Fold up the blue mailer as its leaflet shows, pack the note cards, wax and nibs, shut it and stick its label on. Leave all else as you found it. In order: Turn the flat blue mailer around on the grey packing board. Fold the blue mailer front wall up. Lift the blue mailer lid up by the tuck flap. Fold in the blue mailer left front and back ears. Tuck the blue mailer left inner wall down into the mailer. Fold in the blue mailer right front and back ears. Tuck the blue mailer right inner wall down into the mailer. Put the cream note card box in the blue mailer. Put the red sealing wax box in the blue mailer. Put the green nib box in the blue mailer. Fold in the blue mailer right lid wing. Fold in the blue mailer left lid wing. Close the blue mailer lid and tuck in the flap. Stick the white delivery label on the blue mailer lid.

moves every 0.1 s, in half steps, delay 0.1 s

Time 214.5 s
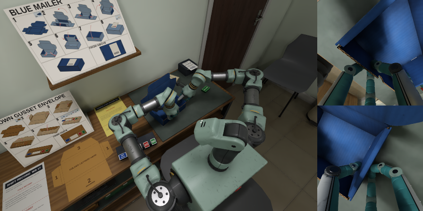C550 R528706429457590502569531565013t500471645i511503643m502503646e621647411 L510703395511598516444492583000t500509645i503497646m494498646e445654348

R496500493506500491500t500524489i472487480m529479469
R495500492514502481500t500518493i479491487m523482478
R494502490522502472500t500512495i484494491m518485484
R494504490524504471500t500509497i487496494m515487488
R495506489526504469500t500506498i490497495m513488489
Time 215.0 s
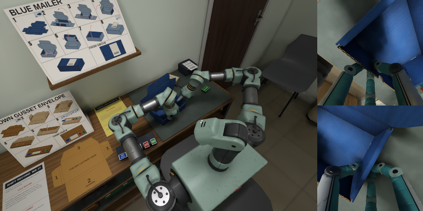C550 R527706429466593509573520566013t500472645i511503644m501503647e617644413 L510703395511598516444492583000t500509645i503497646m494498646e445654348

R495508489524506468500t500504499i492498496m511489491
R495510489524506468500t500503500i493498497m510490492
R496510490523506469500t500503500i493499498m509490493
R497508492517504478500t500503500i494499498m508491493
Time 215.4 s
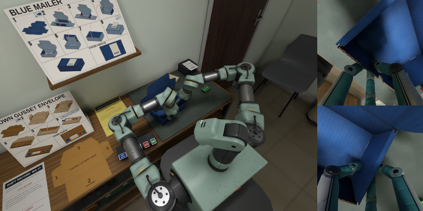C550 R527706428483595525576497565015t500471645i512505644m501504647e606637415 L510703395511598516444492583000t500509646i503497646m494498646e445654348

Rm507491494
Rt500503500
Rt500502499i495498498m506491494
hold
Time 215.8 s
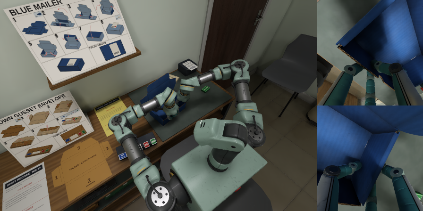C550 R527706428492594532577486562017t500470646i512506645m501505647e600634416 L510703395511598516444493583000t500509646i503497646m494498646e445654348

hold
R501504494
R501500494
R501498494500498500500
R501496497498498501500t500503500
R501496497497498502500
R501496497495500503500
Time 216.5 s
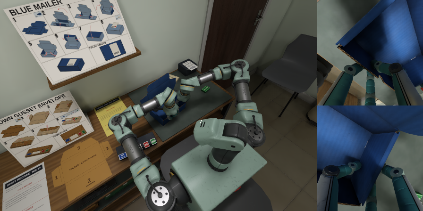C550 R527706428491594532576486563017t500469645i512506645m501505647e600634416 L510703395511598516444493583000t500509645i503496646m494498646e445654348

R500498496496500505500
R500498496496500505500
R501498497496498505500t500504499i494498498m508491494
R501496497496498505500t500505499i493497497m509490493
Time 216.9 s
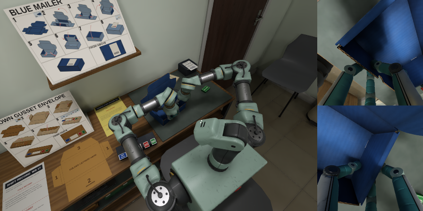C550 R527706428489595529577490563017t500469646i512506645m501505647e602635416 L510703395511598516444493583000t500509645i503496646m494498646e445654348

R501496497496498505500i492497496m510489492
Rt500507498i491496495m511489491
R500498496495500503500t500508498i490496495m512489491
R498498497496498505500i489496495m513488490
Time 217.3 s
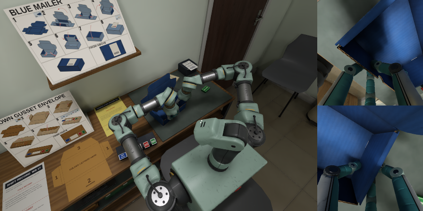C550 R527706428486595526576494564016t500469646i512505645m501504647e604636415 L510703395511598516444493583000t500509645i503496646m494498646e445654348

R499498498496498505500t500509497i488495494m514488489
R501496497496498505500t500510496i487494493m515487487
R500496496496500505500t500511496i486494492m516486486
R500496496496500505500t500511496i485494492m517486486
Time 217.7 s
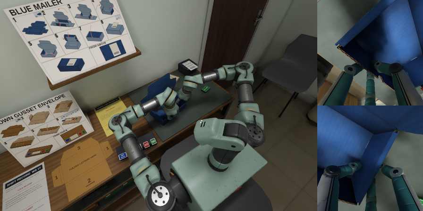C550 R527706428483596524576497565015t500470646i512505645m501504647e606637415 L510703395511598516444493583000t500509645i503496646m494498646e445654348

R498496497496498505500t500512496i484493491m518485485
R499496498496498505500t500513496m519485484
R499496498496498505500t500513495i483492490m519484483
Rt500514495i482492489m520484482
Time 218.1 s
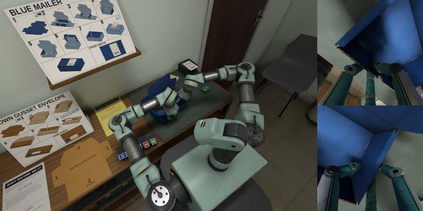C550 R527706428480596521576501565014t500471646i512504644m501504647e608638415 L510703394511598516444493583000t500509645i503496646m494498646e445654348

R499496498496498505500t500515494i481491488m521483481
Rt500516493i480491487m522483479
Rt500517493i479490486m523483478
Rt500517493i478490486m524482478
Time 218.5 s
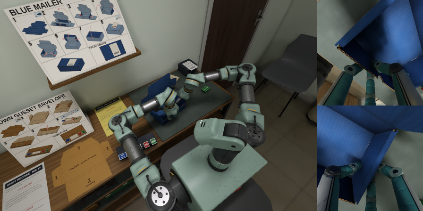C550 R527706428478596519575505566013t500471646i511504644m501503647e610639414 L510703394511598516444493583000t500509645i503496646m494498646e445654348

Rt500517493i477490485m524482477
Rt500518492i476490484m525482475
Rt500518492i476490483m526482474
Rt500518492i475489482m527481473
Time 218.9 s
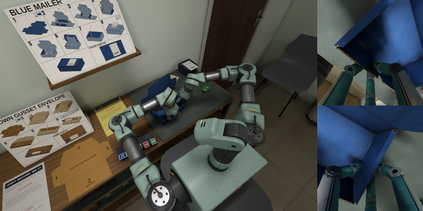C550 R527706429477596519575505566011t500474645i511503644m501502646e610640414 L510703394511598516444493583000t500509645i503496646m494498646e445654348

Rt500518492i474489482m528481473
Rt500517492i473489481m528481471
Rt500517492i472489480m529481471
Rt500515492i471489479m530482469
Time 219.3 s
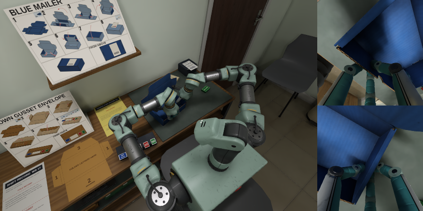C550 R528706429478596519575505566005t500480643i511501643m501500646e610640414 L510703394510598516444493583000t500509645i503496646m494497646e445654348

Rt500516492i470488478m530482468
R496496493498498501500t500516491i470488477m531481467
R496496493498498504500t500517491i469487476m532481466
R496496493496498505500t500518490i468487474m532480464
R496496493496498505500t500519489m533480463
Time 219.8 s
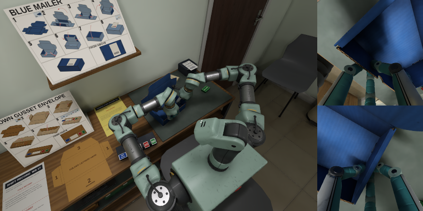C550 R528706429477595518575506566005t500481643i511501643m501500646e610640414 L510703394511598516444493583000t500509645i503496646m494497646e445654348

R497496495494498506500i467486473m534480462
R497496495494498506500t500520489i466486472m534479461
R497494495494498506500
R496494493496498505500
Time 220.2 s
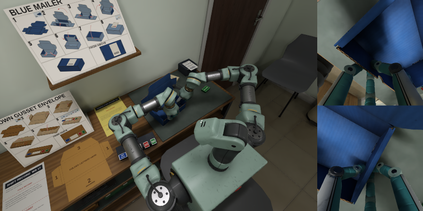C550 R528706429474595516575510565005t500481643i510501643m502500646e612641414 L510703394511598516444493583000t500509645i503496646m494497646e445654348

R496494493494496506500t500520488
R497496495495496508500
R498496494495496508500
R498496494494498506500 Lt500472480
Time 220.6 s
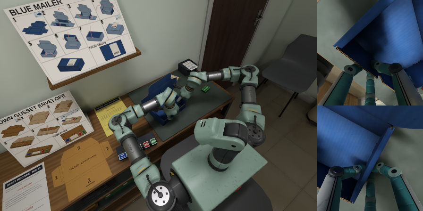C550 R527706429471595513574513566005t500480643i510501643m502500646e614642414 L510703394511598516444493583000t500509645i503496646m494497646e445654348

R498496494494498506500
R497496495494498506500
R498496494494496506500
R498496494494496506500
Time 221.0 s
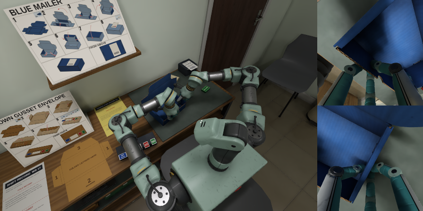C550 R528706429468594511573517566006t500480643i511501643m502501646e615643413 L510703394511598516444493583000t500509645i503496646m494497646e445654348

R498496494494498506500
Re500498500
hold
hold
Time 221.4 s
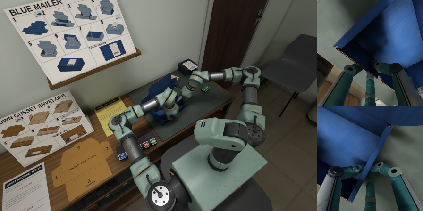C550 R528706429466594509573520566006t500480643i511500643m502500646e617644413 L510703394511598516444493583000t500509645i503496646m494497646e445654348

R496496493
hold
R496496493500498500500t500517491i470489478m530481469
R498500494501498497500t500511494i476492485m524485477
R498504494506498494500t500506497i481495490m519488484
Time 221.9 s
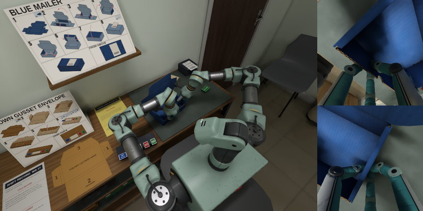C550 R528706429466594510573520565006t500480644i511500643m502500646e617643413 L510703394511598516444493583000t500509645i503496646m494497646e445654348

R498506494506500491500t500504498i485497493m516489487
R497508492509500487500t500502499i487499495m514491490
R497510492509502487500t500501499i488500495m512492491
R498510489510502486500t500501500i489500496m511493492
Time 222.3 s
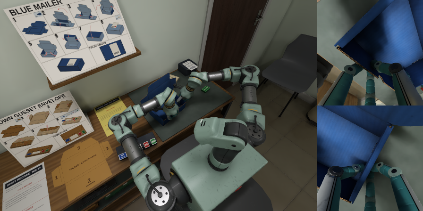C550 R527707429470595514574514566007t500478644i511500644m501500646e614642414 L510703395511598516444493583000t500509645i503496646m494498646e445654348

R499508491510502486500t500500501i490500497m510494493
R497506492509502487500t500499500i490501497m509494493
Rt500499500i491501497m509494494
R497502495502500496500m509494494
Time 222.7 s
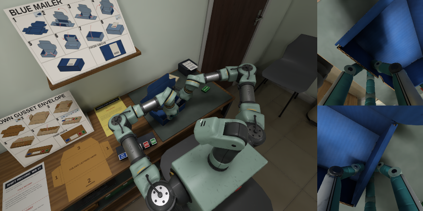C550 R528708429478596520575504566008t500477644i512501645m501500646e610640415 L510703395511598516444493583000t500509645i503496646m494498646e445654348

Rm509494494
Rm505496494
Ri492500497
Rm507495494
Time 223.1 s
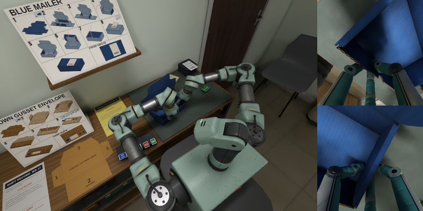C550 R528708429479596521576502565008t500477644i511502645m500501647e609639415 L510703395511598516444493583000t500509645i503496646m494498646e445654348

R500498496t500500502i498503502m497501500
Rm497501501
Rt500501502i497502502
Rt500503501i495499500m500499500
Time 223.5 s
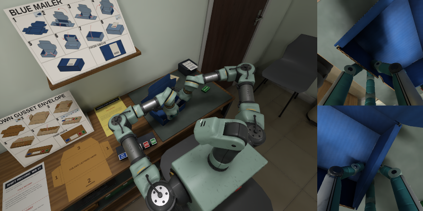C550 R527709428479596521575502566010t500476646i511504646m497503647e609639415 L510703395511598516444493583000t500509645i503496646m494498646e445654348

Rt500505501i495498500
Rt500505500i494497499
Rt500502499i508505499m488507499
R499496498t500492499i516510499m481511499
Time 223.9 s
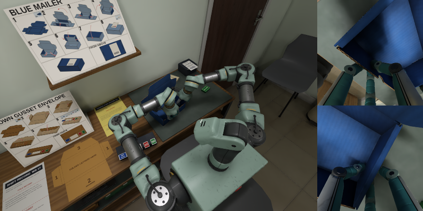C550 R527708428479596521575502566008t500480648i508504648m495503648e609639415 L510703395511598516444492583000t500509645i503496646m494498646e445654348

R499494498t500488499i518511499m480511499
R499492498i512507500m487507500
R499490498t500496500
R501490497
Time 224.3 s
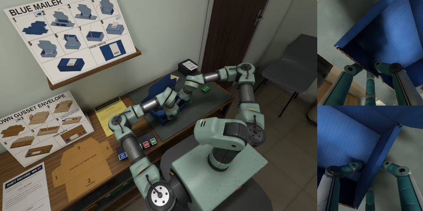C550 R527708428479596521575502566041t500470646i524514647m476514646e609639415 L510703395511598516444493583000t500509645i503496646m494498646e445654348

R500478500t500501500
R498450504498496497500
R498424511496492493500
R509420518495490492500
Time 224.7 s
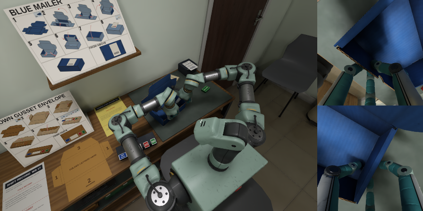C550 R527705429480596520575502566044t500469646i526515647m474515646e609637415 L510703395511598516444493583000t500509645i503496646m494498646e445654348

R521440522
R522470517
R513496509
R503514501
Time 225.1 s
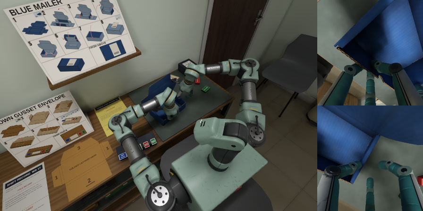C550 R530694432482597517572501569044t500469646i526515647m474515646e610631413 L510703395511598516444492583000t500509645i503496646m494498646e445654348

R499524498501500497500
R500530496
R504534495
R505532497t500499502
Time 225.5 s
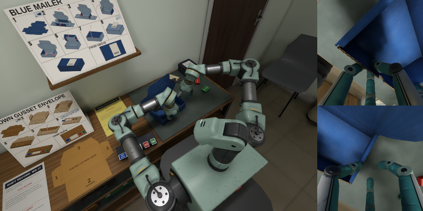C550 R530695433482597517572501569043t500471645i526515647m474515646e610632413 L510703395511598516444492583000t500510645i503497646m494498646e445654348

Rt500497503
hold
Rt500496504
Rt500495504
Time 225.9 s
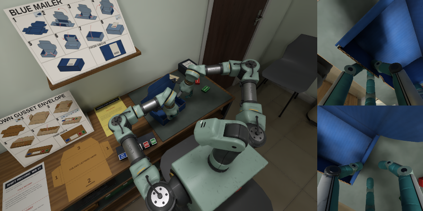C550 R529695432481597517572502569042t500473645i526515647m474515646e610633413 L510703395511598516444492583000t500510646i503497646m494498646e445654348

hold
Rt500494504
R506526498t500494504
R506514498t500493504
R506500498
R504488500t500493503
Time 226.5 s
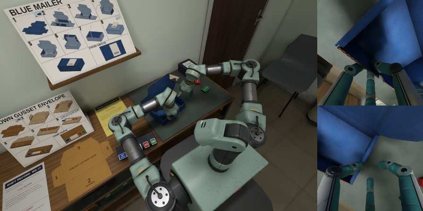C550 R530695432480597517572503569043t500472647i526515647m474515646e611633413 L510703395511598516444492583000t500510645i503497646m494498646e445654348

R504472500t500494502
R507452503
R512440507t500501499
R512454507t500504498
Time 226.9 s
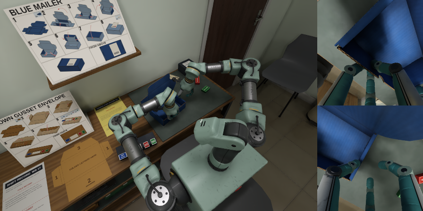C550 R531691433483597517572501569047t500465649i526515647m474515646e610630413 L510703395511598516444493583000t500509645i503497646m494498646e445654348

R507476503500500500500t500504498
Rt500503498
hold
hold
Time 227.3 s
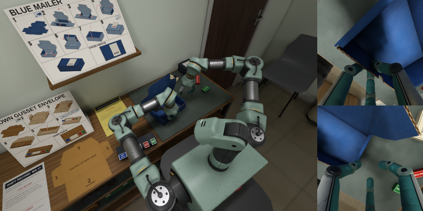C550 R532685434483597517572501569044t500469647i526515647m474515646e612627412 L510703395511598516444493583000t500509645i503497646m494498646e445654348

R520480483497522502500t500494500i505503500m495503500 L501500497t500480488i475516478m525514479
R541464467490546504500t500486500i512507500m488507500 L501494497t500495498i493504496m507504496
R550458456485570507500t500479500i519511500m482511500 L501494494t500501500i501500500m499500500
R545468452481580507500t500476500i522513500m478513500 L503492493t500502500i502499500m499499500
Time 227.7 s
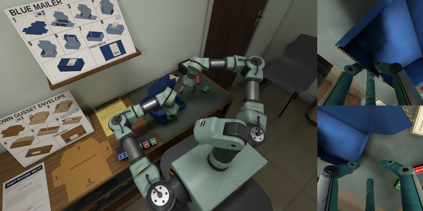C550 R535683432484597517579503561056t500464647i531518647m469518647e614626411 L510703395511598516444493583000t500510646i503496647m493497646e445653348

R538480452481586507500t500479500i519511500m481511500 L502486492t500502499i503499499m498499499
R534482452482586505500 L500472493t500504499i505497499m495497499
R531484452482588505500 L500446493t500515500i516492500m488492500
R531484452483588504500e516496492 L499420491t500523500i523488500m482488501
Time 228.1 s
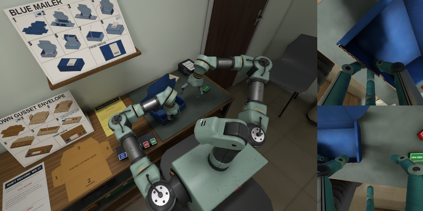C550 R543679424487598513598511514108t500437647i554531647m447531647e620626408 L510701394511598516444493583007t500514646i507494646m490496646e445652348

R534484452483590504500 L487396480498496501500t500517500m484490500
R535484451485588502500 L466392462498492501500t500506500i511495500m490493500e477434479
R535484451487588501500 L435414435494486502500
R533484451487588499500 L409448409493480500500
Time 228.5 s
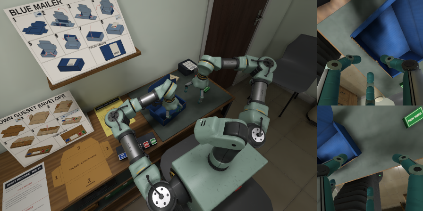C550 R549676416491599509591512460112t500436647i555532647m445532647e624626406 L508686391510598515443493582050t500535646i528483646m472485646e444641347

R531484452487590499500 L393474395491476501500
R531482452487590499500 L387482390491474501500
R534484452489590498500 L390482390489476502500
R536484453491590496500 L390482390489476502500
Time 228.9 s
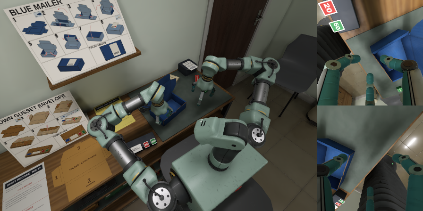C550 R555674408495600505557507418112t500436647i555532647m445532647e627626405 L491678375508599512432496574051t500534646i529483646m471483646e428638333

R534484452492590495500 L392482391490476504500
R531484456492584495500 L391484392490474504500
R520488468495558496500 L390484390490474504500
R511494484496530498500 L388482391490474504500
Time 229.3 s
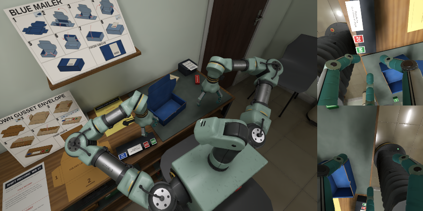C550 R561672400499600502507502400112t500436647i555532647m445532647e630627403 L472676356505600508422499563051t500534646i529483646m471483646e414636313

L388482391490476504500
L391482392492476505500
L392482391492476505500
L399482398493476504500
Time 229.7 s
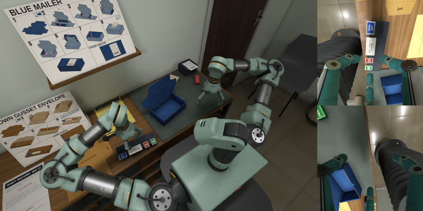C550 R563671398500600500493500400112t500436647i555532647m445532647e631627403 L452673336502600503413500550051t500534646i529483646m471483646e405635286

L430488428495482503500
L466494465
hold
hold
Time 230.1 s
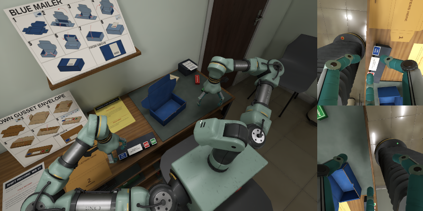C550 R563671398500600500494500400112t500436647i555532647m445532647e631627403 L438671322500600501408500540051t500534646i529483646m471483646e403635266

hold
hold
hold
hold
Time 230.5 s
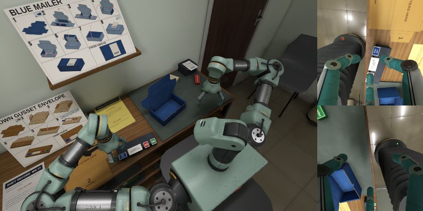C550 R563671399500600500494500400112t500436647i555532647m445532647e631627403 L438671323500600500408500540051t500534646i529483646m471483646e403635266

R502496496
hold
hold
L501498497 B500499504
B500495515
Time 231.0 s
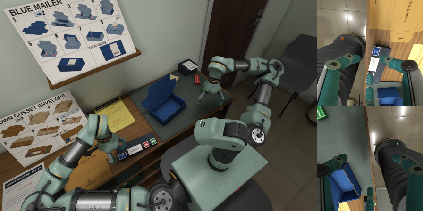C550 R563671398500600500494500400112t500436647i555532647m445532647e631627403 L438671323500600500408500540051t500534646i529483646m471483646e403635266

B501489533
B502482550
L506496501 B503478563
B503475570
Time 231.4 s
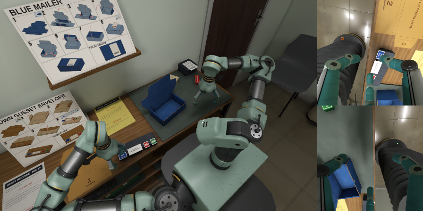C550 R555671402500600500504500400112t500436647i555532647m445532647e625627412 L439671314500600500405500530051t500534646i529483646m471483646e409635257

B504475574
B503475572
B503478565
B502482553
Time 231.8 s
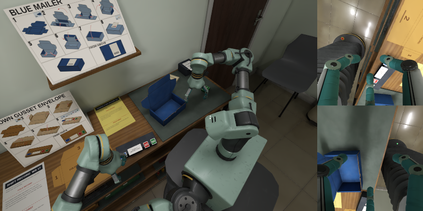C550 R541671409500600500523500403112t500436647i555532647m445532647e607627432 L444671300500600500401500511051t500534646i529483646m471483646e425635238

B502487538
B501493520
hold
hold
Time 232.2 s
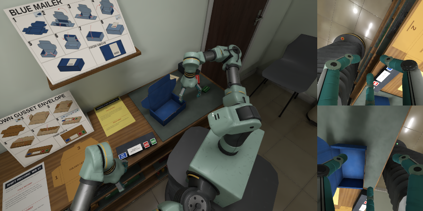C550 R534671411500600500532500405112t500436647i555532647m445532647e595627442 L448671294500600500400500502051t500534646i529483646m471483646e437635228

hold
hold
hold
R511504550500510500500
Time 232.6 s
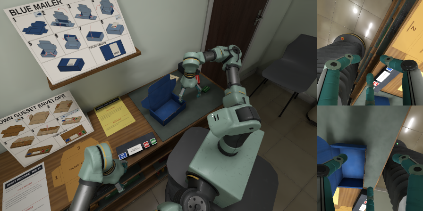C550 R533671411500600500532500405112t500436647i555532647m445532647e595627441 L447671293500600500400500502051t500534646i529483646m471483646e436635228

R516508599500522500500
R523512640500530500500
R524514646500532500500
R526514645500532500500
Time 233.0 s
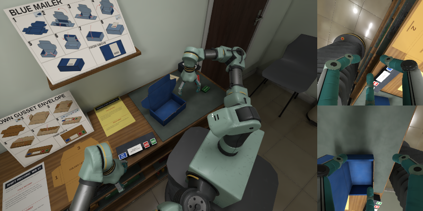C550 R536672427500600500520500402112t500436647i555532647m445532647e601630441 L447671294500600500400500502051t500534646i529483646m471483646e436635228

R524514646503532501500
R523514644503532501500
R519514645503532501500
R501516642502536499500
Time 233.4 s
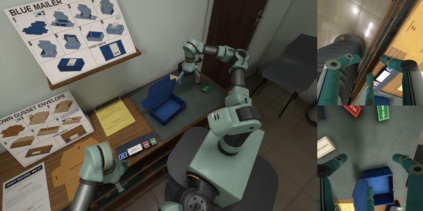C550 R540675453500600499501499400112t500436647i555532647m445532647e607634440 L447671294500600500400500502051t500534646i529483646m471483646e436635228

R476518637502540499500
R441520623502546499500
R418522609503548501500
R409520591503546501500
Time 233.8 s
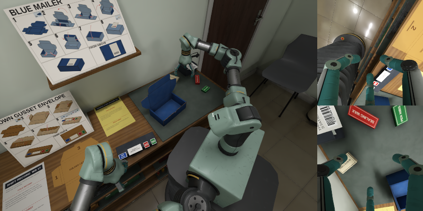C550 R535679477500600499476499403112t500436647i555532647m445532647e597633442 L447671294500600500400500502051t500534646i529483646m471483646e436635228

R415518578503540501500
R426524566503534501500
R442556554503528501500
R456582540503522501500
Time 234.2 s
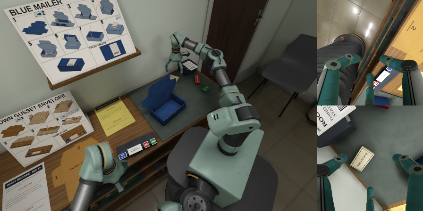C550 R520683491500600499454499411112t500436647i555532647m445532647e574633443 L447671294500600500400500502051t500534646i529483646m471483646e436635228

R477572520
R490536506
hold
hold
